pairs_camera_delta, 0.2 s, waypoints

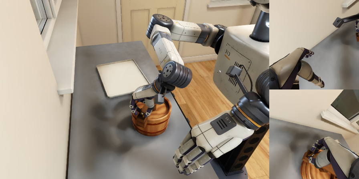R 29 88 739, 1 78 63, -90 -26 34, 19, tips 20 32 123, 24 69 125, 6 62 123, -10 40 66, -22 39 60. L 158 155 462, 1 78 63, 98 -14 16, 96, tips 15 12 123, 21 -106 124, 4 -106 125, -13 -107 122, -28 -104 102. Camera 694, 0 -78 -63

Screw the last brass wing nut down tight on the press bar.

R: position x=-1 y=-6 z=-2 rotation rx=+0.0 ry=-5.4 rz=-4.4 grip=+1 thumb thumb_x=-2 thumb_y=-2 thumb_z=+0 index index_x=+0 index_y=+0 index_z=+0 middle middle_x=+0 middle_y=-1 middle_z=-1 ring ring_x=+0 ring_y=+0 ring_z=+0 little little_x=+0 little_y=+0 little_z=+1 | L: position x=+0 y=-1 z=+0
